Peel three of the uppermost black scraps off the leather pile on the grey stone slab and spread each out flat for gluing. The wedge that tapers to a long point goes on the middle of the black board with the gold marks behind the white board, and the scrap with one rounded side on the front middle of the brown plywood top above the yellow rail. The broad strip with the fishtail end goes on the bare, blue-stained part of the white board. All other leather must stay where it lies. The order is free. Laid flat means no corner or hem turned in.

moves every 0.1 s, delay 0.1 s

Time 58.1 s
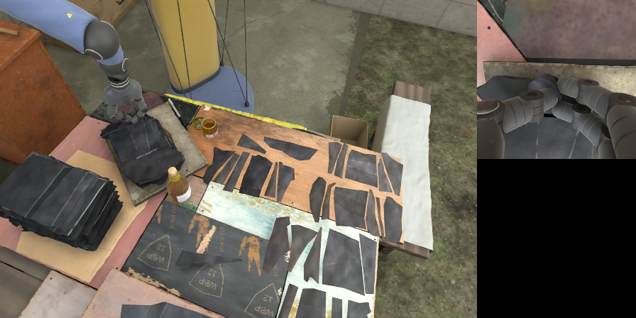C558 R410719428486599508588509547000t500490671i515509675m485505673e330582439

R509500506i500484493
R507500506t500517492m500491496
R506499505t500517492m500490496
R505497504
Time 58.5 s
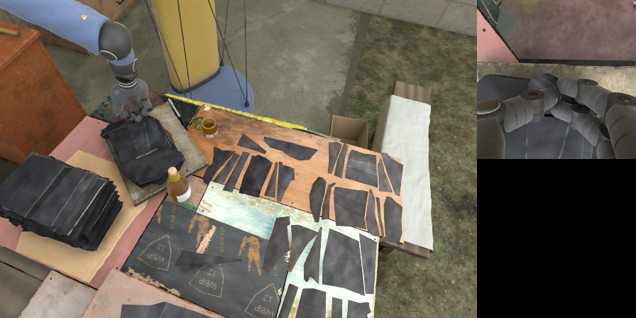C558 R413718430484598509588510547000t500490672i515509676m485504673e334581436

R503494502t500518491i500483492
R501487502497500499500i500482492m500490496
R500481502494500497500
R499476503491499496500t500518491m500489495
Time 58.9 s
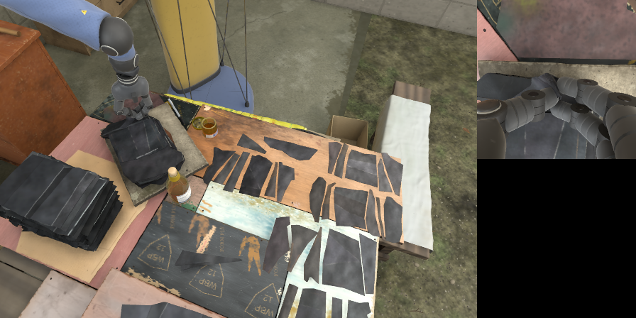C558 R414714430486599505588510547000t500491672i515509676m485504674e330581439

R499473503490499496500
R500471503489500495500i500481492
R501472502489500495500
R500475503490500496500t500519490
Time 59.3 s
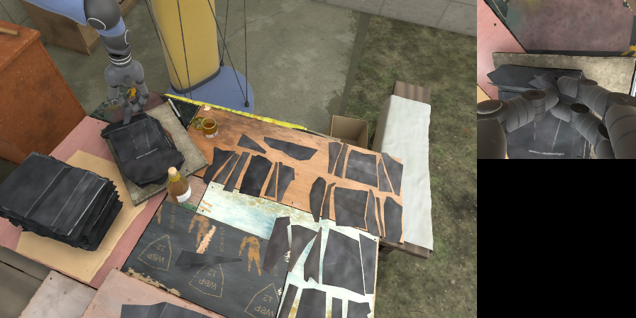C558 R414703430493599490588511546000t500491673i515509677m485504674e320581449

R500479502492500497500m500488495
R500487502495500498500i500481491
hold
Rt500520490i500480491m500488494
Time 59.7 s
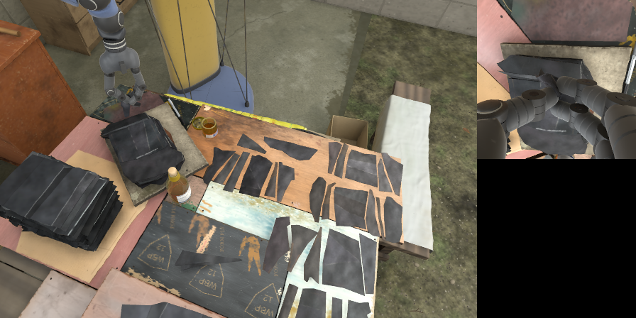C558 R414697430496598482588512545000t500491673i515509677m485503674e315582454

hold
hold
Rt500520489i500479490m500487494
R500498502
R500498503
